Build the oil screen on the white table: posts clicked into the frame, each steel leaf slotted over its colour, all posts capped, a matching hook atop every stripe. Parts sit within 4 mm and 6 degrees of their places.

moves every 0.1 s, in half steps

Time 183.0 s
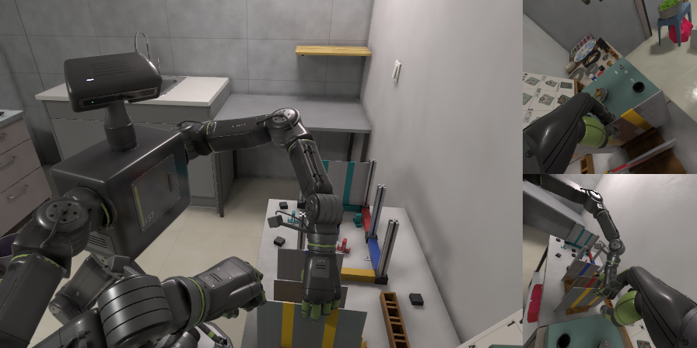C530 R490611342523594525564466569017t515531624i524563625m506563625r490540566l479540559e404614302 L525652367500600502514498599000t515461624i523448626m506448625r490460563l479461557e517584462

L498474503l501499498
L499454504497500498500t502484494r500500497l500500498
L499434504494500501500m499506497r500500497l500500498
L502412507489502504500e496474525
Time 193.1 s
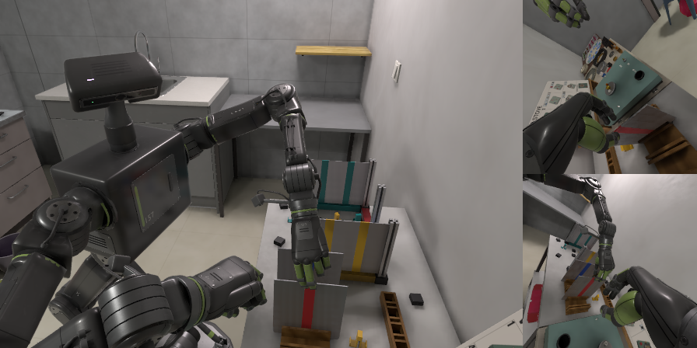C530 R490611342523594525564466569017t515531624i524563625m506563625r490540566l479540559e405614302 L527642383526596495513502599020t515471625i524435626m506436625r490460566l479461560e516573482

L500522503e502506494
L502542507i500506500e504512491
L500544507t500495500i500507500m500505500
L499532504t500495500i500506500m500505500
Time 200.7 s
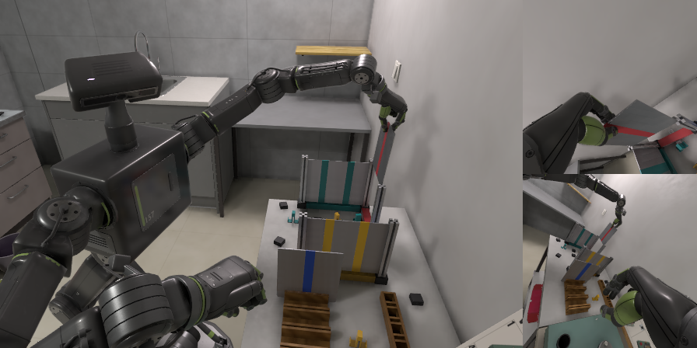C530 R491611342523594525564466569017t515531624i524563625m506563625r490540566l479540559e404614302 L601598493506596526400505507000t515460624i524448626m507446625r489457556l479460552e506570515

L492510504498500496500
L488526506498500493500
L488546506
L493562502498500499500
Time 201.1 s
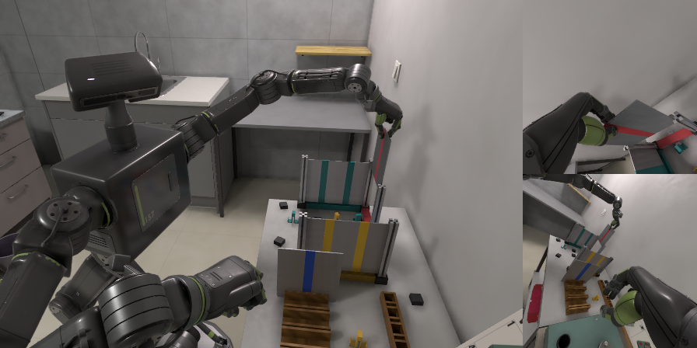C530 R490611342523594525564466569017t515531624i524563625m506563625r490540566l479540559e404614302 L599605494509596525401508507000t515460624i524448626m507446625r489457556l479460552e505573521

L497576500
L498584499
L498586499
L497586500
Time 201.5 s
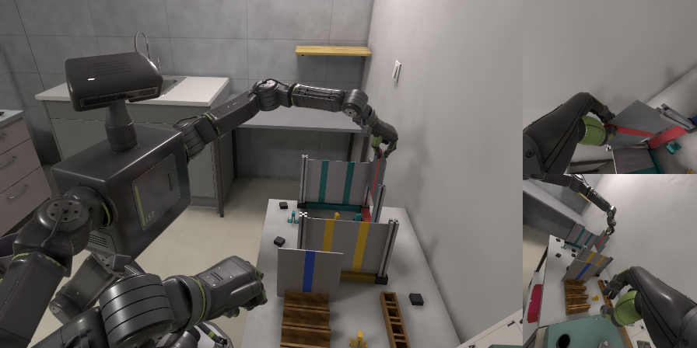C530 R491611342523594525564466569017t515531624i524563625m506563625r490540566l479540559e404614302 L600624494509597525400507507000t515460624i524448626m507446625r489457556l479460552e505580525

L497584500
L497582500
L497570500
L497554500
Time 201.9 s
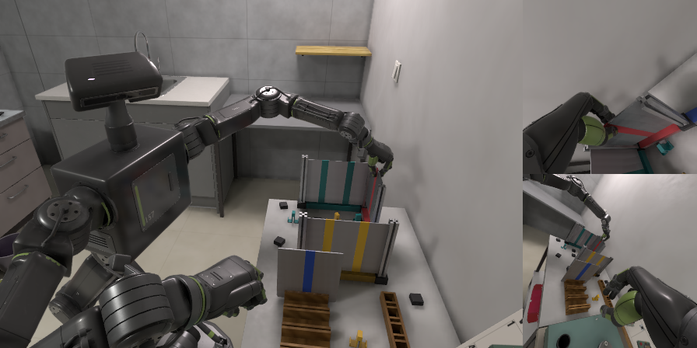C530 R491611342523594525564466569017t515531624i524563625m506563625r490540566l479540559e404614302 L600641494509597524400507507000t515460624i524448626m507446625r489457556l479460552e506587526

L497536500
L497522500
L498508499
hold
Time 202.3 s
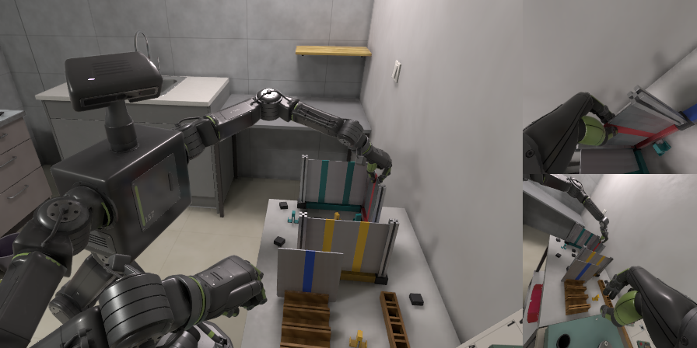C530 R491611342523594525564466569017t515531624i524563625m506563625r490540566l479540559e404614302 L600646494509597524401508507000t515460624i524448626m507446625r489457556l479460552e507589526

L497498500
hold
L497500500t503486495i498508497m499506497l500501501
Lt501495499i499503499m500502499
Lt500501500i500499500m500499500l500499500
Lt500503500i500497500m500497500l500499500
Lt500505500i500494500m500495500
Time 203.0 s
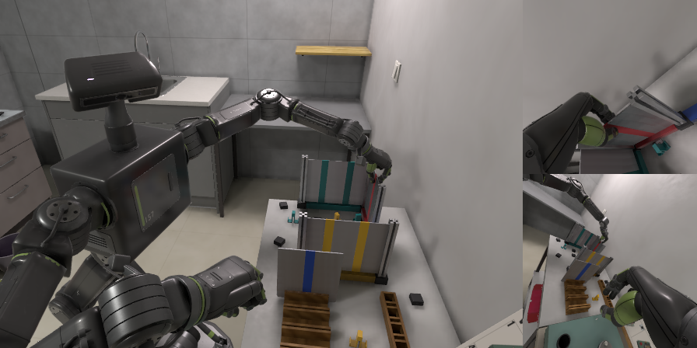C530 R491611342523594525564466569017t515531624i524563625m506563625r490540566l479540559e404614302 L599646494509597524401507507002t515462625i524446626m507444625r489457556l478460553e507589526

Lt500511499i500487499m500488500r500502503l501500502
Lt500509499i499489499m500492500r500502506
Li500493499r500500505l501501505
Lt500501500i500499500r500500503
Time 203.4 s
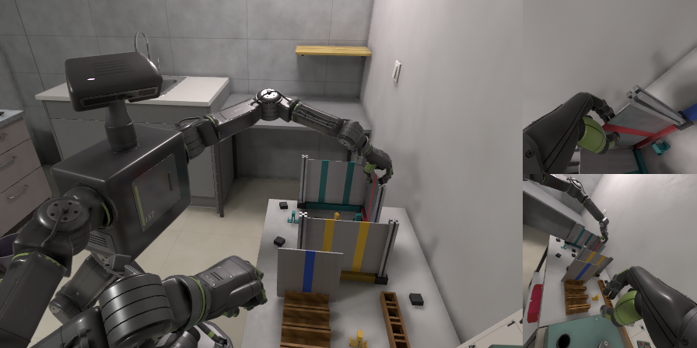C530 R491611342523594525564466569017t515531624i524563625m506563625r490540566l479540559e404614302 L600646494509597524401507507021t515471624i524435625m507435625r490459561l478461556e507589526

Lr500500502l500501504
Lr500500502
L499496502r500500502
L499492502r500500502
L497476500
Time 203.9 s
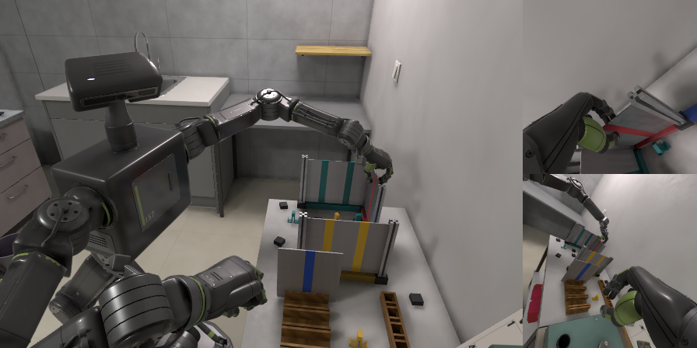C530 R491611342523594525564466569017t515531624i524563625m506563625r490540566l479540559e404614302 L600645494509597524401507507020t515471624i524436625m507435625r490459564l478461559e507589526

L497460500r500500502
L497450498500504500500r500501501
L495448496499508502500e494482501
L485450486499516502500r500501501e491480506
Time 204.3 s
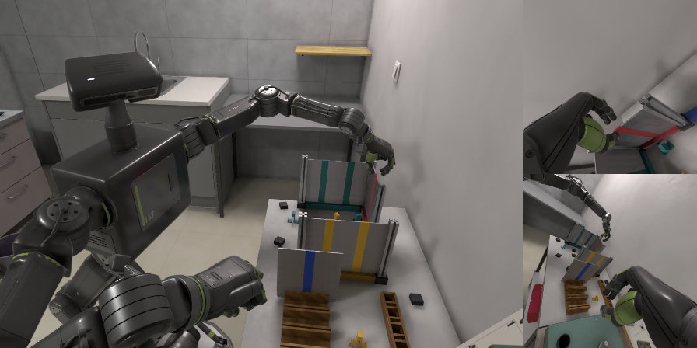C530 R491611342523594525564466569017t515531624i524563625m506563625r490540566l479540559e404614302 L599635493509597523401507511020t515471624i524436625m507435625r490460565l478461559e506586527

L473454472499526504500
L461466458498532506500
L454478445498534506500
L449490439498536506500
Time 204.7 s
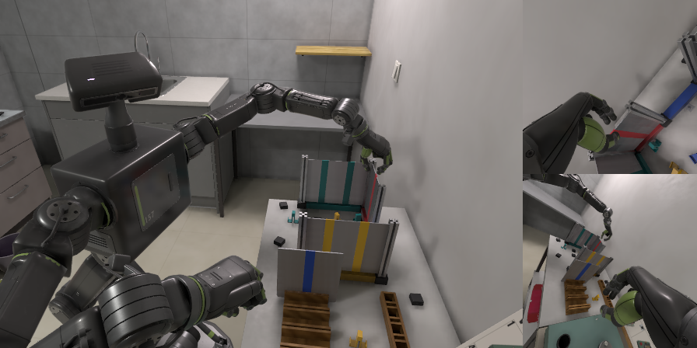C530 R490611342523594525564466569017t515531624i524563625m506563625r490540566l479540559e404614302 L591629483511597520406503534020t515471624i524436625m507435625r490460566l478461559e503584530

L446496436498536506500
L445500433498536506500e498498503
L442502431497536508500e497492500
L440502430497536508500
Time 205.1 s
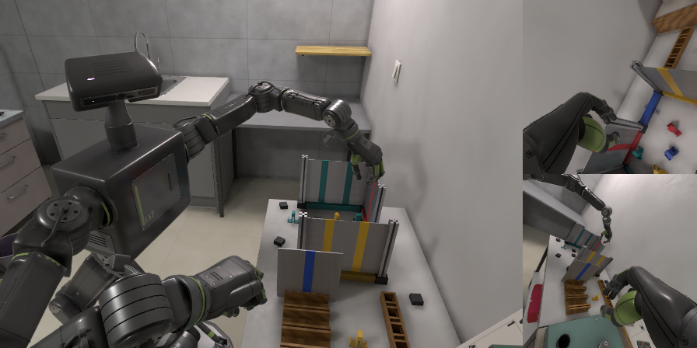C530 R491611342523594525564466569017t515531624i524563625m506563625r490540566l479540559e404614302 L579630468511598516418500558020t515471624i524436625m507435625r490460566l478461559e502584531

L437504427498536509500
L437502424498534506500
L435502423498534506500
L435502423497536508500
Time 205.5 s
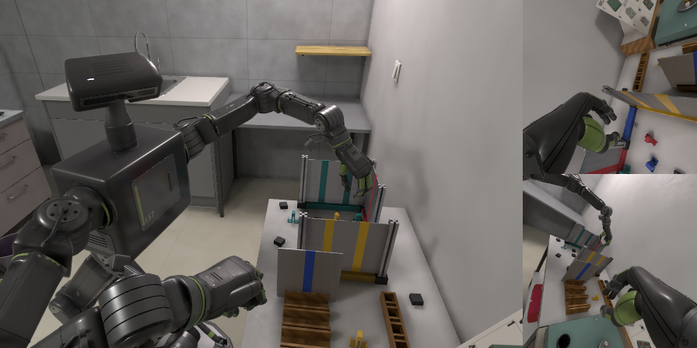C530 R491611342523594525564466569017t515531624i524563625m506563625r490540566l479540559e404614302 L566631452510599513436497577020t515471624i524436625m507435625r490460566l478461559e503584529

L435502423497536508500e514494478
L437502424497536508500e516490472
L437502427497536508500e517492470
L439504428497536508500e520496467
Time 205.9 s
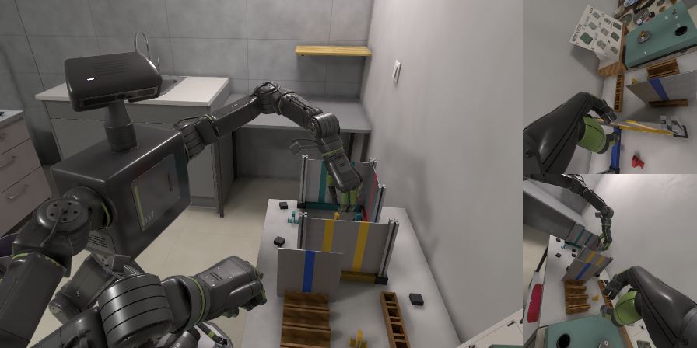C530 R490611342523594525564466569017t515531624i524563625m506563625r490540566l479540559e404614302 L552632435507599508459495591020t515471624i524436625m507435625r490460566l478461559e507582524

L442506431498536506500
L444508435496536505500
L447510437495534506500
L449512439497534508500
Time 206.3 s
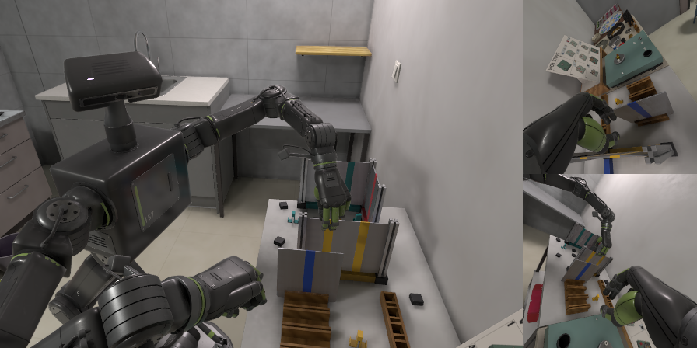C530 R490611342523594525564466569017t515531624i524563625m506563625r490540566l479540559e404614302 L540634421505600505485496599020t515471624i524436625m507435625r490460566l478461559e512583516

L451516443498536506500e522508454
L456522449496534505500e520512457
L464526458496530505500
L477526475496522505500
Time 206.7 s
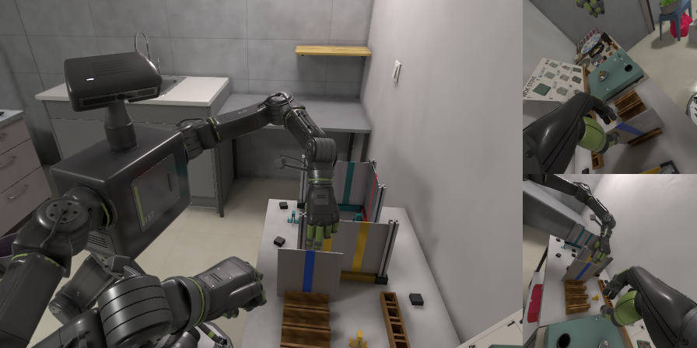C530 R490611342523594525564466569017t515531624i524563625m506563625r490540566l479540559e404614302 L532640410502600503509497600020t515471624i524436625m507435625r490460566l478461559e516586507

L487524488498516503500
L494514498
hold
hold
hold
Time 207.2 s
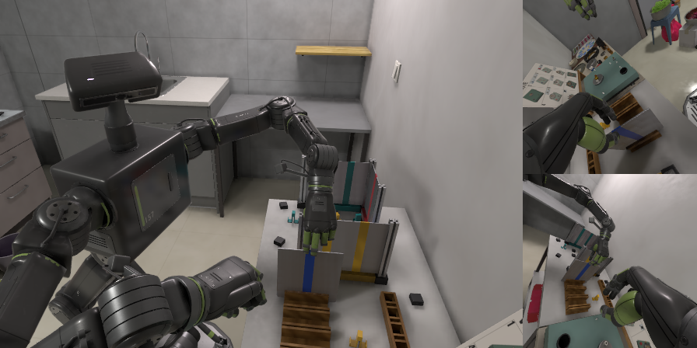C530 R490611342523594525564466569017t515531624i524563625m506563625r490540566l479540559e404614302 L531642409501600502514498599020t515471624i524436625m507435625r490460566l478461559e517589505

hold
hold
L500498503
L502498504
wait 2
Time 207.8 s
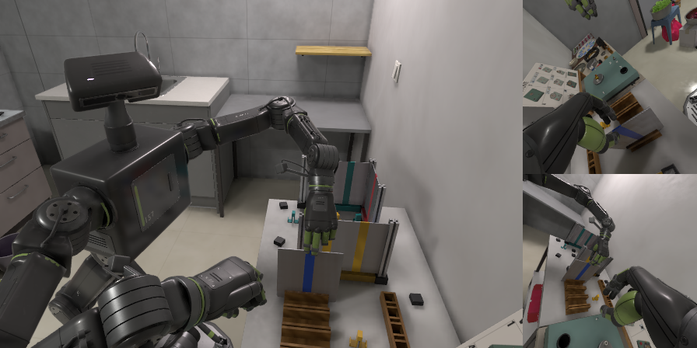C530 R490611342523594525564466569017t515531624i524563625m506563625r490540566l479540559e404614302 L531642409501600502513498599020t515471624i524436625m507435625r490460566l478461559e517589505

hold
L498522503t500496500i500504500m500505500
L498544503
L499546504t500496500i500505500
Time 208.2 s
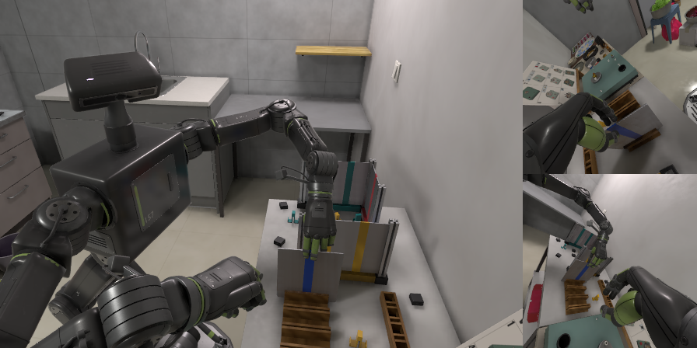C530 R490611342523594525564466569017t515531624i524563625m506563625r490540566l479540559e404614302 L531648409501600502513498599013t515467624i524439625m507439625r490460566l478461559e518591505

L499532504t500496500i500505500m500505500
Lt500496500i500505500m500505500
L498502503t500496500i500505500
Lt500496500i500505500m499505500
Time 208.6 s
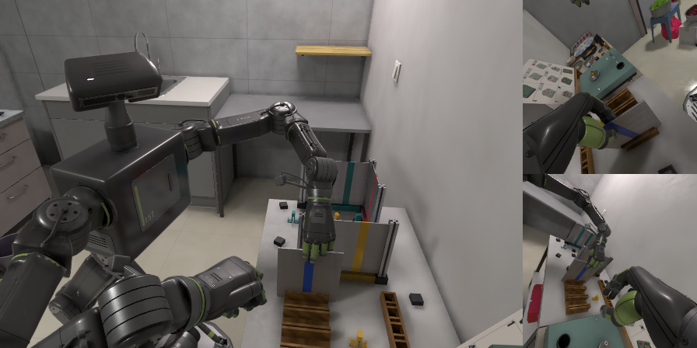C530 R490611342523594525564466569017t515531624i524563625m506563625r490540566l479540559e404614302 L531651410501600502513498599003t515463624i524445625m507444625r490460566l478461559e518593505

L499498502t500496500i500505500m500505500
Lt500496500i499504500m500505500
Lt500497499i499502499m500501499
Lt501490496i498504498m499503498r500499498l501499499
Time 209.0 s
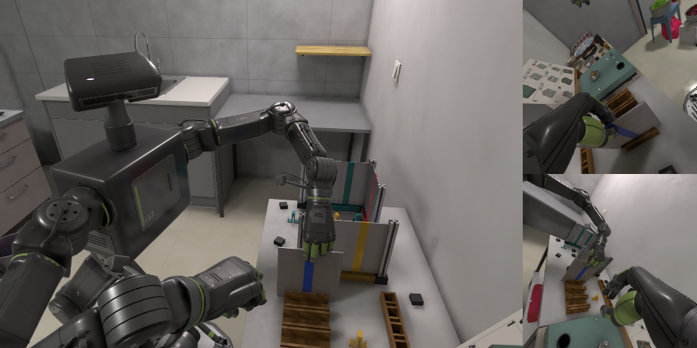C530 R490611342523594525564466569017t515531624i524563625m506563625r490540566l479540559e404614302 L531651409501600502513498599000t515462625i524447626m507447625r490460566l478461559e518593505

L499498502t502483493i498506497m499505496r500500497l501499497
L499490502i498507497m499507496e498488499
L499478502t502484494i498509497m499508496r500500497
L499458502500498500500r500500497l501499498
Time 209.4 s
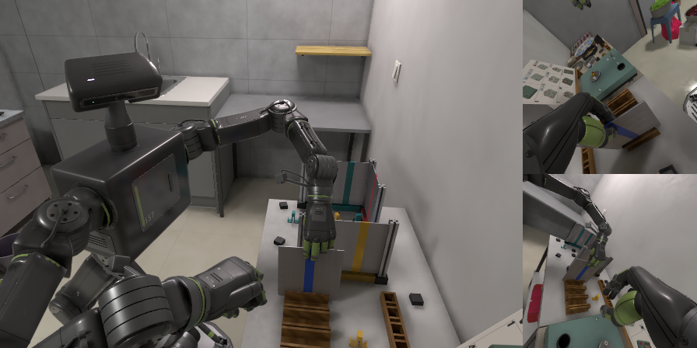C530 R491611342523594525564466569017t515531624i524563625m506563625r490540566l479540559e404614302 L531649409501600502513498599000t515460624i523447626m506447625r490460563l479460556e518591505

L499438502500494500500l501499498
L499420502501486498500r500500497l500499498
L499410502500478497500e486450509
L499404504500472497500t502484494r500499497l500500498e481442508
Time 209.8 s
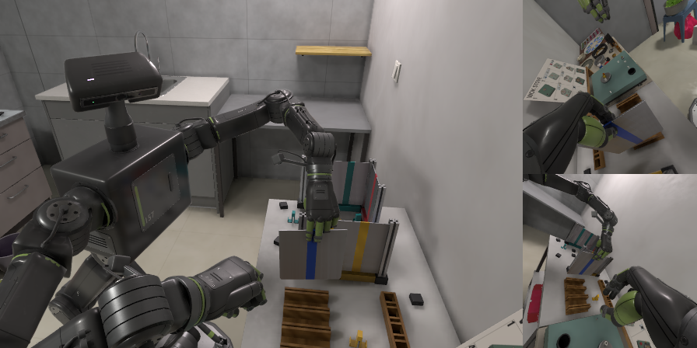C530 R490611342523594525564466569017t515531624i524563625m506563625r490540566l479540559e404614302 L531632409502600502501498600000t515460624i523448626m505447625r490460560l478459554e516584506

L502402507498466499500e480444507
L505400506498464499500r500499497l500499498e476442505
L508402509500464497500
L513402512500464497500
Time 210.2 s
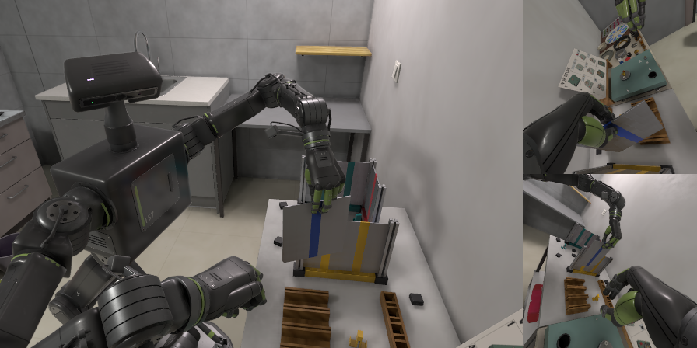C530 R490611342523594525564466569017t515531624i524563625m506563625r490540566l479540559e404614302 L533611411503600502475499597000t515460624i523448626m505447625r490459557l478458552e511572508

L520404517498464499500r500499499l500500499
L527412523498464499500
L537424531498464499500e478464503
L550442540498464499500e480472507
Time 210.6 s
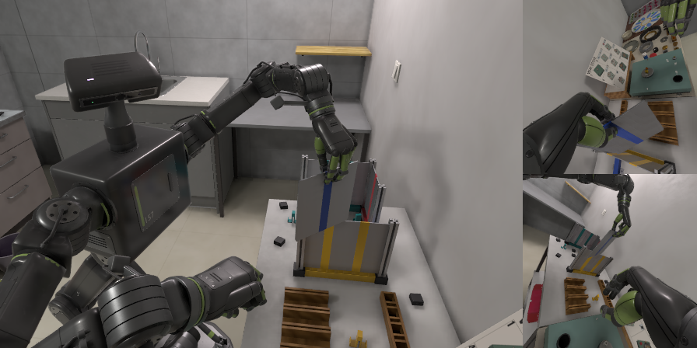C530 R490611342523594525564466569017t515531624i524563625m506563625r490540566l479540559e404614302 L540594416503600501450501586000t515460624i523448626m505447625r490458556l478459551e506563508

L559460548500464497500e486484509
L569480552500464497500e493496510
L575490554497464498500e496500509
L577496554498464499500
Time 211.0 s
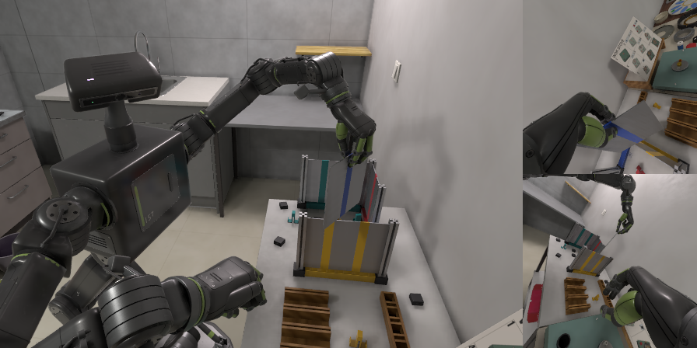C530 R490611342523594525564466569017t515531624i524563625m506563625r490540566l479540559e404614302 L556590426504600500428503570000t515460624i523448626m505447625r490458556l478459551e504561510

L576496552498464499500
L574494548498464499500
L577494548498464499500
L575494547498464499500t501485494r500499500e507498480
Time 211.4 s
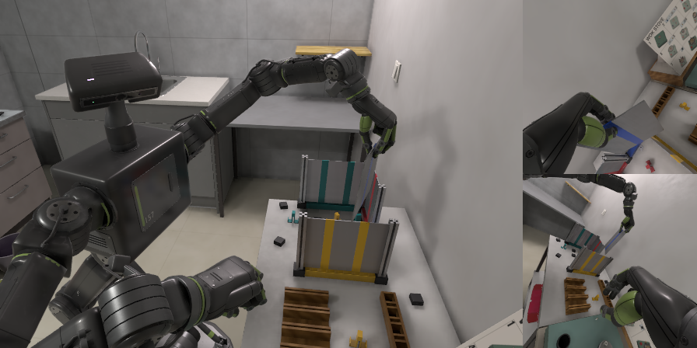C530 R490611342523594525564466569017t515531624i524563625m506563625r490540566l479540559e404614302 L573589437504600500412503548000t515460624i523448626m505447625r490458556l478459551e505562509

L574496548498464499500e507496478
L569496548498464499500e509498474
L566500545498466499500e512504471
L555506539498472499500e512506474
